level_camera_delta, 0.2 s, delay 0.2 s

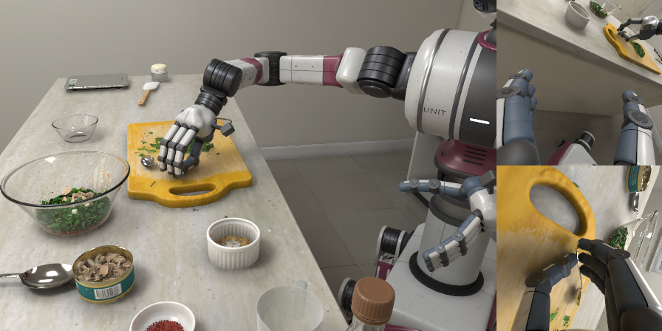R -150 428 836, -42 70 -58, -41 -72 -56, 0, tips 0 -11 144, 23 7 147, 0 6 147, -23 6 147. L 310 423 640, -88 45 13, -9 -43 90, 126, tips 0 76 145, 23 -74 147, 0 -74 147, -23 -74 147. Camera 473, 1 45 89, 100 -2 0

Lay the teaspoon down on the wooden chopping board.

R500503500t500505498i500496498m500498499r500496498
